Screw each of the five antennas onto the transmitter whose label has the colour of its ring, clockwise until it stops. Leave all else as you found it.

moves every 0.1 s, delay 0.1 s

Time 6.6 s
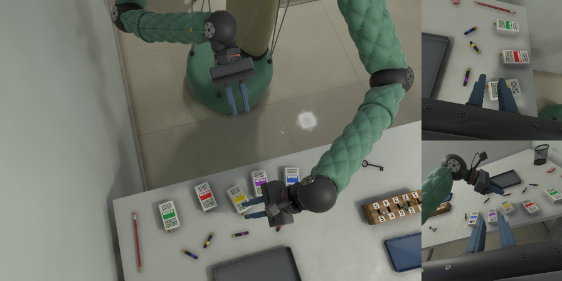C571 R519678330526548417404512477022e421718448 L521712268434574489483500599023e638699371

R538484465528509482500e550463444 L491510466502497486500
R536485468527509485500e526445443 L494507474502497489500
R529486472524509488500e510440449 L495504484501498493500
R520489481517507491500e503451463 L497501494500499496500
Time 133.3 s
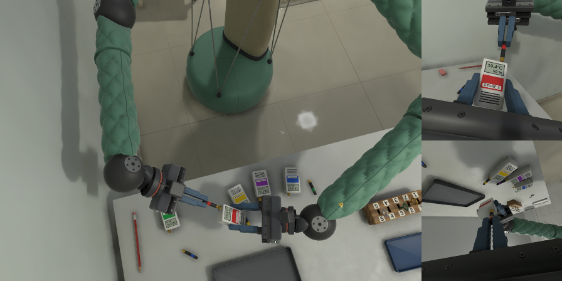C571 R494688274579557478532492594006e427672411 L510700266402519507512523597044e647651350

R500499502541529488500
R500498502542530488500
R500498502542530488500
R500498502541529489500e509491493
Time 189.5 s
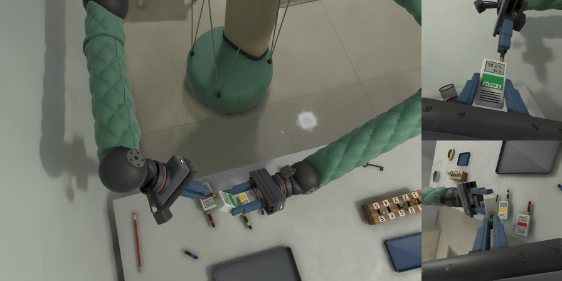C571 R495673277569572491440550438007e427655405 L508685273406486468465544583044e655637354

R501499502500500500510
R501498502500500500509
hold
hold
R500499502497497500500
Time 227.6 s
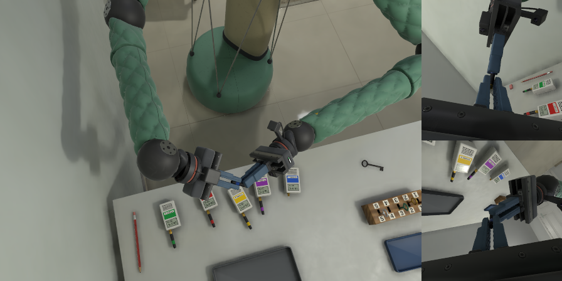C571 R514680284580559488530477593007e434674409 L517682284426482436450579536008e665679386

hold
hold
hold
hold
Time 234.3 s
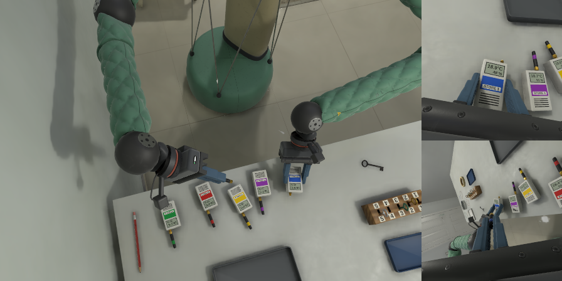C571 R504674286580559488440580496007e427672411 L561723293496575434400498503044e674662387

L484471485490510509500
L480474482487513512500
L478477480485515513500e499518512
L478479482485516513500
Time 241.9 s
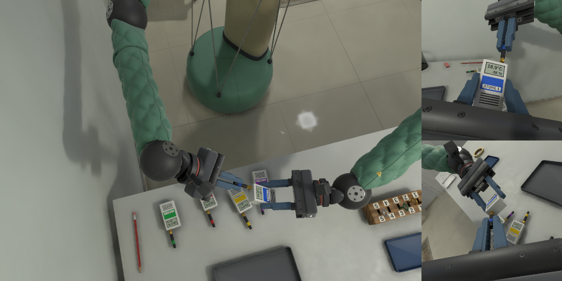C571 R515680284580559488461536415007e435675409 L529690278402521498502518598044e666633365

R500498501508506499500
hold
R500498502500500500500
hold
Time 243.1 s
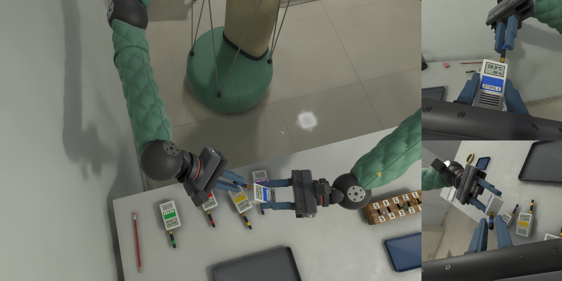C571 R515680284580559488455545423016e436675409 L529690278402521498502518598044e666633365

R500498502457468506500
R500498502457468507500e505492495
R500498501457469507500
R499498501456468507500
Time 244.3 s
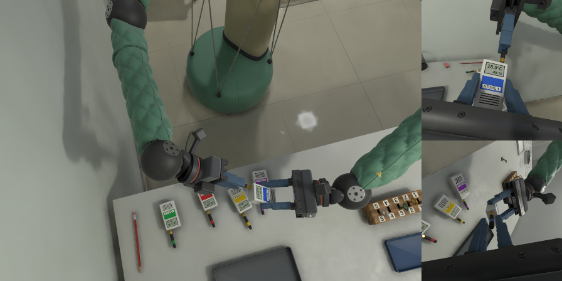C571 R515680284580559488560422516016e435674409 L529690278402521498502518598044e666633365

R500498502456468507500
R500498502457468507500
R500498502457468507500e506493495
R500498502456468506500
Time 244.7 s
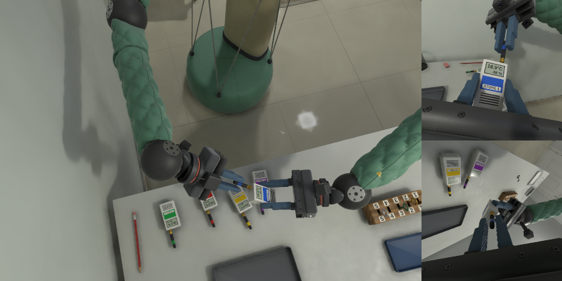C571 R515680284580559488542460582016e435675409 L529690278402521498502518598044e666633365

R499498502457469506500
R499498501457469507500
R500498501457468507500
R500498502457468507500e506492495
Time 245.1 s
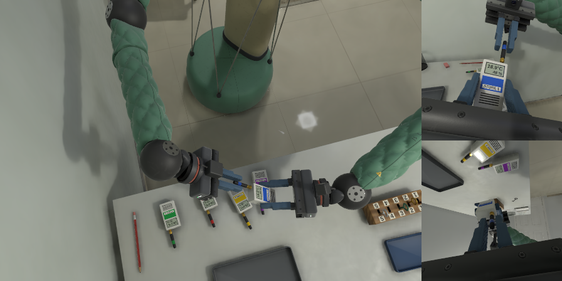C571 R515680284580559488497524597016e435675409 L529690278402521498502518598044e666633365

R500498502457469507500
R499497502457469507500
R500497502457468507500
R500498502456468507500
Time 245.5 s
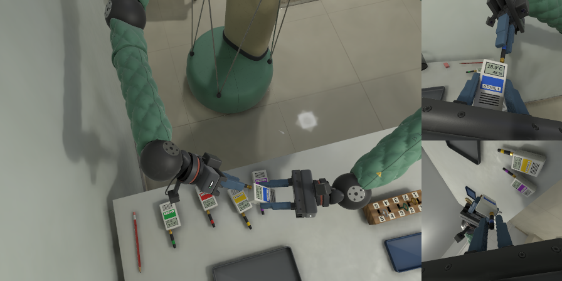C571 R515680284580559488455572552016e434674409 L529690278402521498502518598044e666633365

R500498501459471506500
R500498501475482504500
R500498502492494501500
R500498502499499500500
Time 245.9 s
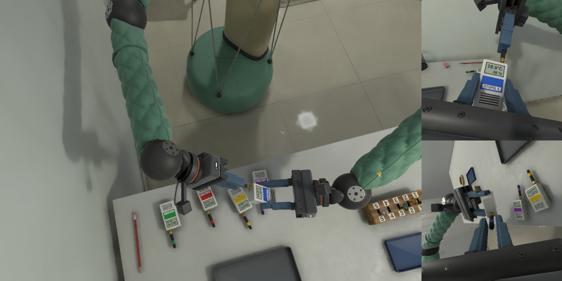C571 R515680283580559487440579488016e435674409 L529690278402521498502518598044e666633365

R500498502500500500484
hold
hold
hold
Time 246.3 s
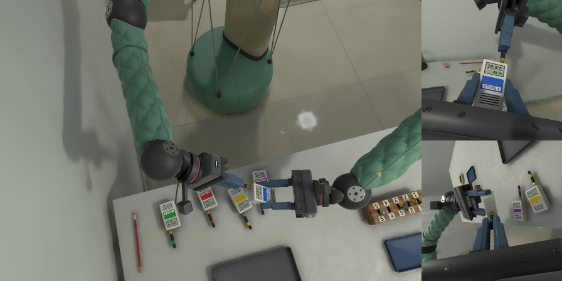C571 R515680284580559488440579486007e435675409 L529690278402521498502518598044e666633365

R499498502503502499500
R499498502518513497500e506493495
R500498502534525495500
R500498502542531494500
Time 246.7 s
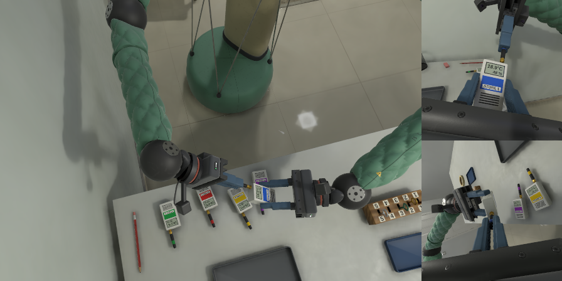C571 R515680284580559488441581500007e434674409 L529690278402521498502518598044e666633365

R500498502543532493500
R500498501542531493500e507493495
R500498501543532493500
R499498502543532494500
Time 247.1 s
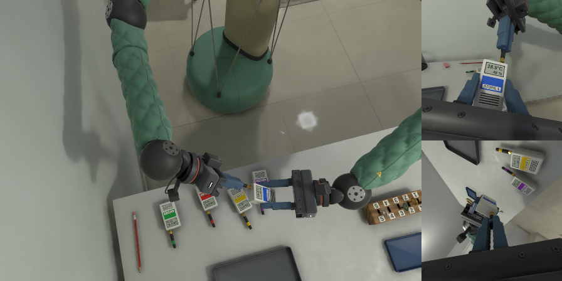C571 R515680284580558488466562571007e434674409 L529690278402521498502518598044e666633365

R500498502543531494500
R500498501542531494500
R500498501542532494500
R499498502543532493500e507494495
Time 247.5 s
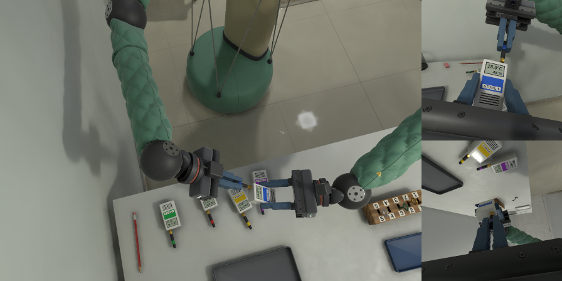C571 R516680284580559488512504599007e435674409 L529690278402521498502518598044e666633365

R499498502543531493500
R500498501543532493500
R500498501543532494500
R500498502543531494500
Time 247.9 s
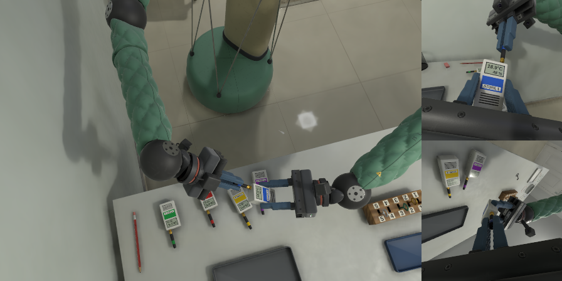C571 R515680284580559487551444565007e435675410 L529690278402521498502518598044e666633365

R500498502543532493500e507495495
R500498502542532493500
R499498501544532493500
R500498501544532493500
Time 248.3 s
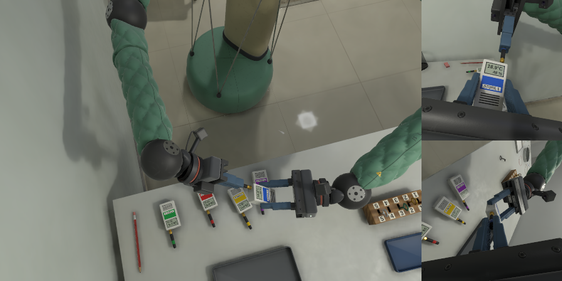C571 R516680284580559487558419492007e435675410 L529690278402521498502518598044e666633365

R500498501544532493500e508493495
R500498502543532493500
R499498502543532493500
R499498502543532493500
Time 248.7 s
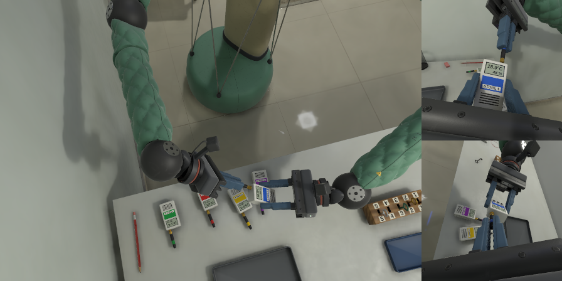C571 R516680284580559488529444422007e435675409 L529690278402521498502518598044e666633365

R500498501544532493500
R500498501543531493500e507492495
R500498502542531494500
R499498502542532494500
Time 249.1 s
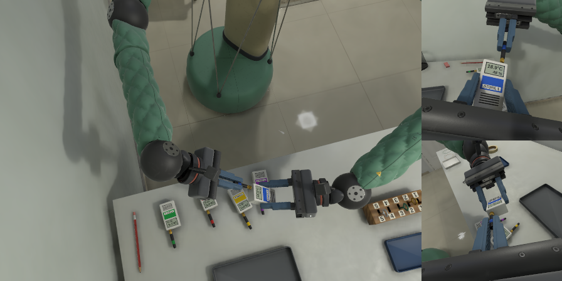C571 R516680283580559488482505402007e435675409 L529690278402522498502518598044e666633365

R499498502540530494500
R499498502525518496500
R500498501508506499500
hold
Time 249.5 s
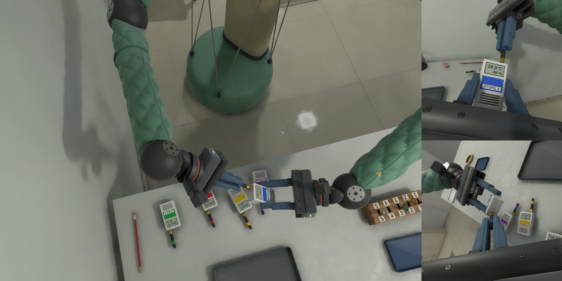C571 R515680284580559488450554432007e435675409 L529690278402521498502518598044e666633365

hold
R499498502500500500510
R499498502500500500509
hold
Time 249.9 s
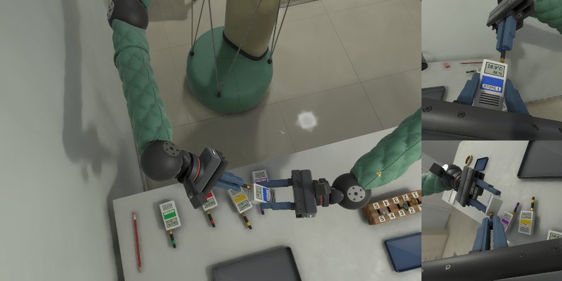C571 R516680284580559488450555433011e436675409 L529690278402521498502518598044e666633365

hold
R501498502496498501500
R500498502482487503500
R500498502466475505500
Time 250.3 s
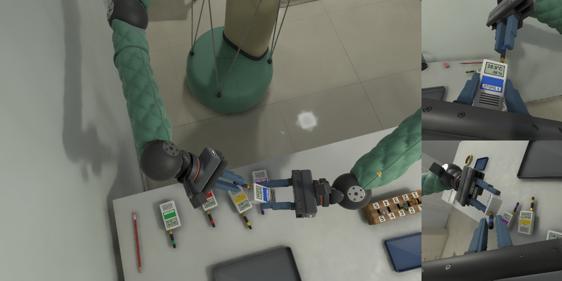C571 R516680284580559488450553431016e435675409 L529690278402521498502518598044e666633365

R500498502459470506500
R500498502456468507500e506493495
R500498501457468507500
R500497501457468507500
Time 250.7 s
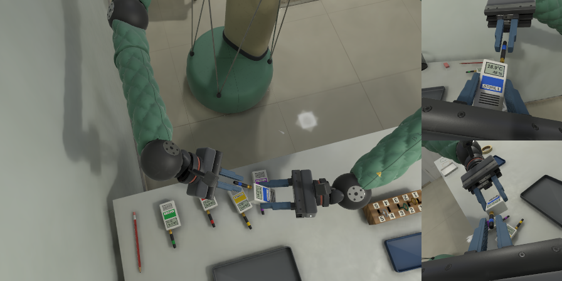C571 R516681284580559488484500401016e435675410 L529690278402521498502518598044e666633365

R500498502456468507500
R500498502456468507500
R500498502457468507500e506493495
R500498502457468507500
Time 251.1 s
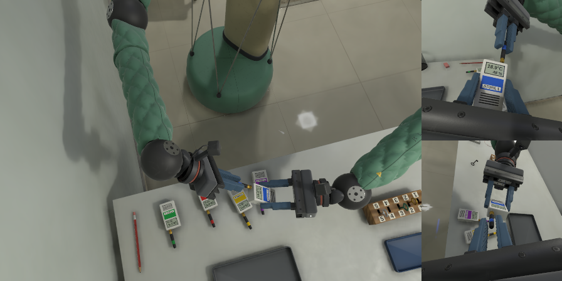C571 R515680284580559487531442425016e435675410 L529690278402521498502518598044e666632365

R499498501458469506500
R500498502457468507500
R500498502457468507500
R500498502457468507500
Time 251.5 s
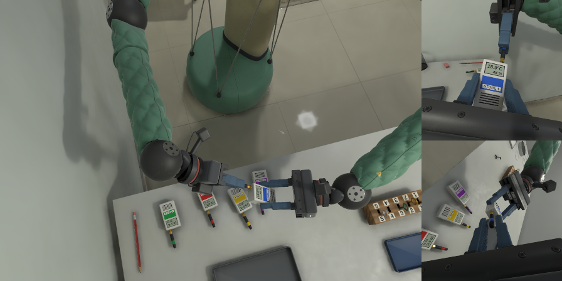C571 R515680284580559488559419496016e435675409 L529690278402521498502518598044e666633365

R500498501456468507500e506493495
R500498501457469507500
R499497502457468507500
R500497502457468507500
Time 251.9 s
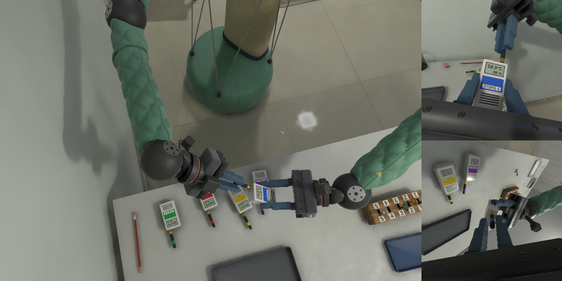C571 R515681283580559487550447569016e435674409 L529690278402521498502518598044e666633365

R500498502456468507500
R500499502456468507500
R500498502456468507500e506493495
R500498502457468507500
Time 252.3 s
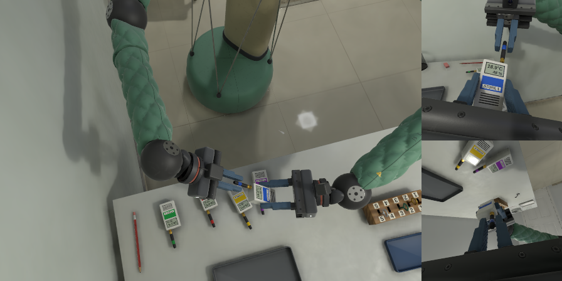C571 R515681284580559488509509599016e435675410 L529690278402521498502518598044e666633365

R499498502457468507500
R500498501458469506500
R500498501457468507500
R500498502456468507500
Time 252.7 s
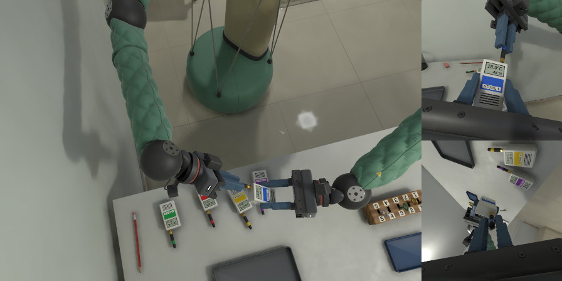C571 R515680284580559488463564568016e435674409 L529690278402521498502518598044e666632365

R500498502457469507500e505494496
R500498502459470506500
R499497502474481504500
hold
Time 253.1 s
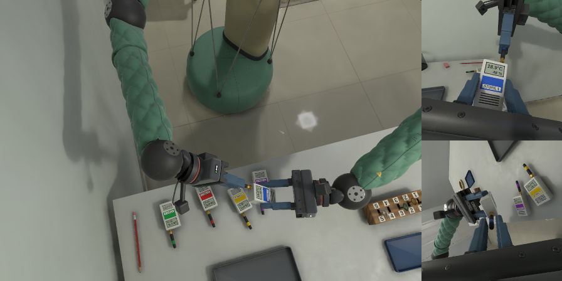C571 R515680284580559488440580495016e434674409 L529690278402521498502518598044e666632365

R500498501
R501498501500500500484
hold
hold
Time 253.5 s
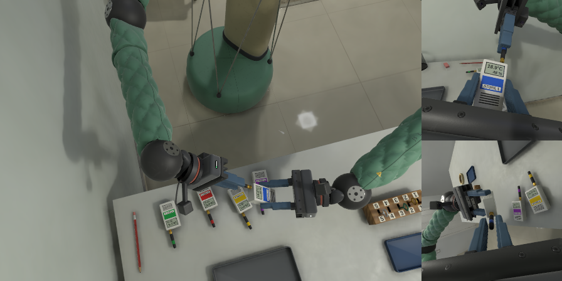C571 R516680283580559488440578486016e434674409 L529690278402521498502518598044e666632365

R499498502
hold
hold
R500498502503502499500
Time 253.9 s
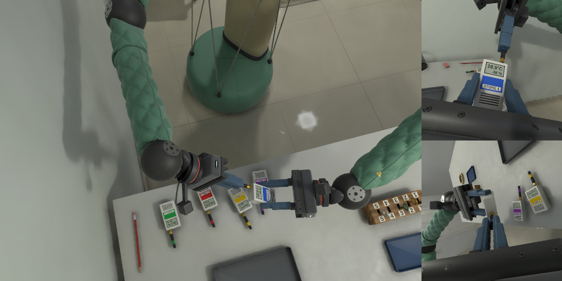C571 R515680284580559488440579486007e434674409 L529690278402521498502518598044e665632365

R500498502518513497500
R500498502534525495500
R500498502541531494500
R500498502543532493500e506494495
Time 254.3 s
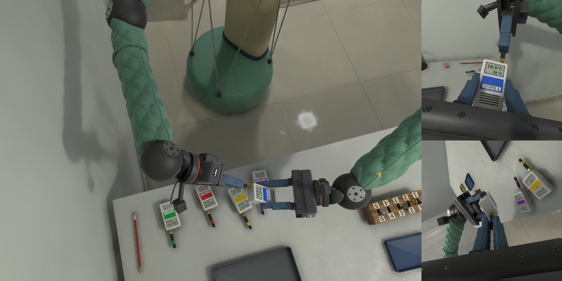C571 R516680284580559488446579528007e435674409 L529690278402521498502518598044e665632365

R499498502543532493500
R499498502543532493500
R500498502544532493500
R500498501543531494500
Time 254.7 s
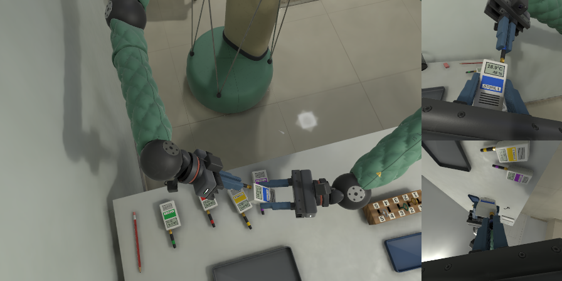C571 R515681284580558488482544588007e434675410 L529690278402521498502518598044e666633365

R500498501544532494500e507492495
R500498502542531494500
R499498502543532494500
R499498501542532493500
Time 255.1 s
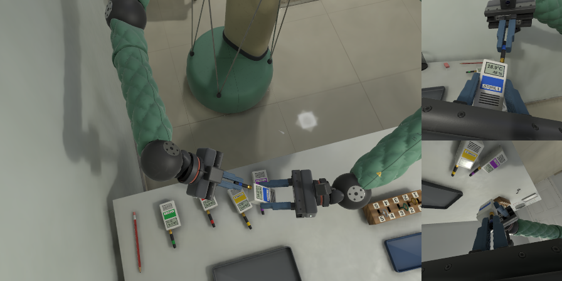C571 R516680284580559488529481594007e434674409 L529690278402521498502518598044e666633365

R500498501544532493500
R500498501544532494500e508492495
R500498502544532494500
R499498502542531493500
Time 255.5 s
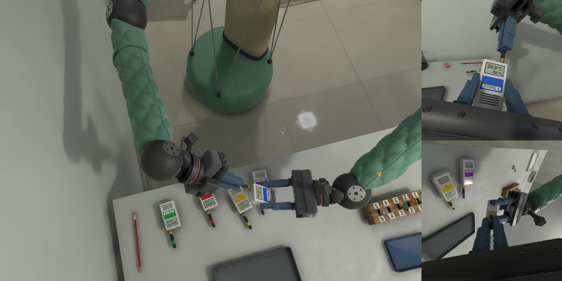C571 R516680284580559488558430541007e435675409 L529690278402521498501518598044e666633365

R499498501543532493500
R500498501543532493500e507493495
R500498501544532493500
R500498502544532493500
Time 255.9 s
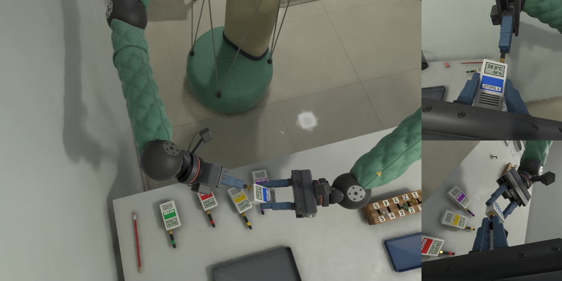C571 R516680284580559488551423462007e435675409 L529690278402521498502518598044e666633365

R500498502543532494500
R499498502542531493500
R499498501542531493500
R499498501543532493500e507494495
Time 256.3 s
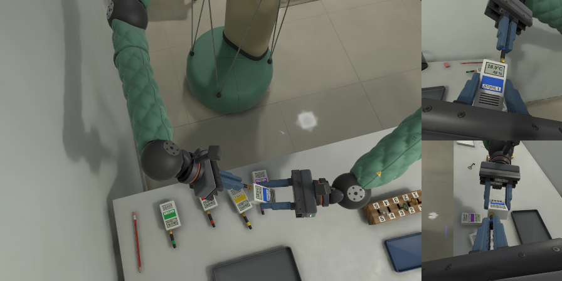C571 R516680284580559488512464408007e435675410 L529690278402522498502518598044e666633365

R500498502543532494500
R500498502544532493500
R500498502543532493500
R499498502540529494500
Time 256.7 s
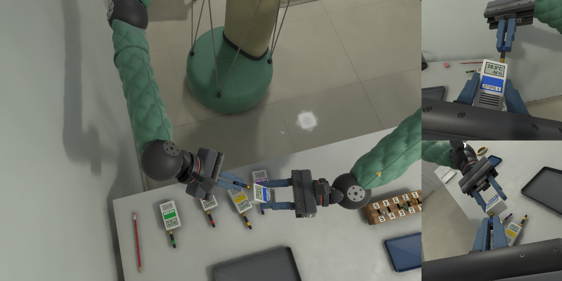C571 R516680284580559488461536415007e436675410 L529690278402522498502518598044e666633365

R499498502524518496500e506493495
R500498502509507499500
hold
hold
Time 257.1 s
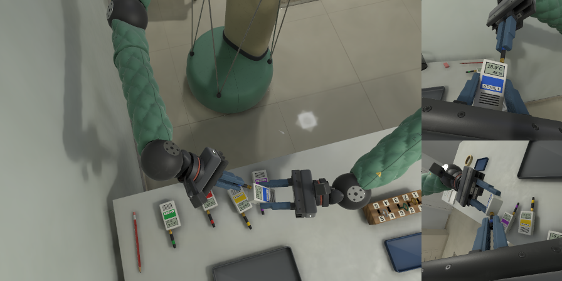C571 R516680284580559488450554433007e435675410 L529690278402521499502518598044e665632365

R499498501500500500510
R499498501500500500509
hold
R500498502
R500498502496497501500
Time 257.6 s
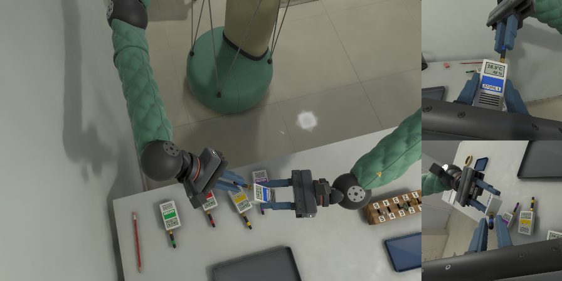C571 R515681283580559488450554433016e435675409 L529690278402521498502518598044e665632365

R500498502481486503500
R500498502465474505500
R500498502457469507500
R500498502456468507500
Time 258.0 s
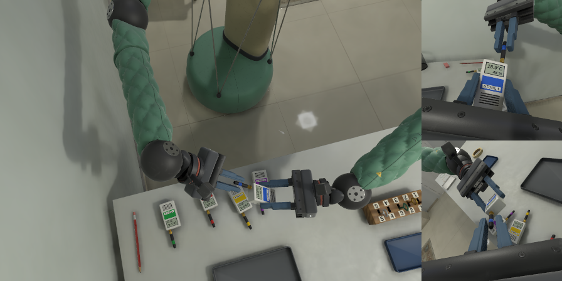C571 R516681284580559487474514404016e435675410 L529690278402521498502518598044e666632365

R500498502457468507500
R500498501456468507500e506492494
R500498501455467507500
R499498502455467507500
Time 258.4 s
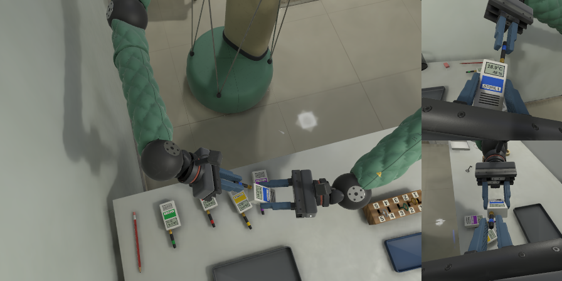C571 R516681283580559487517458411016e435675410 L529690278402521498502518598044e666632365

R500498502456467507500
R500498502455467507500
R500497502456467507500
R500498502456468507500e506494495
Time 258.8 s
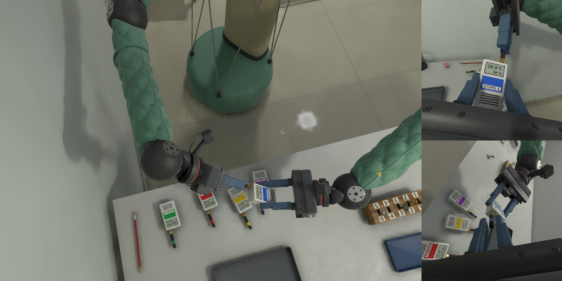C571 R516681284580559488554421471016e435675410 L529690278402521498502518598044e666632365

R500498502455467507500
R499498502456468507500
R500497501455467507500
R500498501455467507500
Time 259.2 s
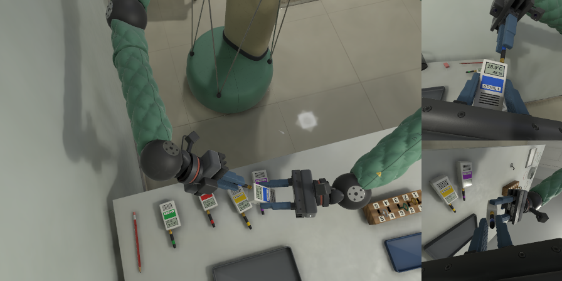C571 R515680284580559488553440560016e435675409 L529690278402521498502518598044e666633365

R500498502456468507500e506493495
R500498502456468507500
R500498502455468507500
R500498502455467507500
